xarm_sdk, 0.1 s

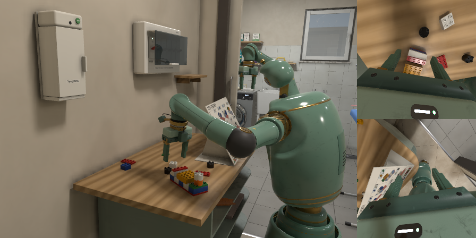R 430 -273 1143, 0 0 -100, -49 -87 0, 77. L 434 479 914, 12 -3 -99, -32 -95 -1, 77. Base. Camera -151 1340 1276, 54 -82 -20, -83 -56 2
right.set_servo_cartesian([430.2, -272.7, 1143.3, 179.8, 0.2, -29.5])
right.set_gripper_position(597)
left.set_servo_cartesian([434.0, 478.8, 913.8, -179.4, -6.9, -18.5])
left.set_gripper_position(595)
base.move(0.0, 0.0, 0.0)

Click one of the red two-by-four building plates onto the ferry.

right.set_servo_cartesian([430.8, -272.7, 1142.9, 179.8, 0.2, -29.5])
left.set_servo_cartesian([483.9, 474.1, 920.0, -179.5, -12.2, -14.0])
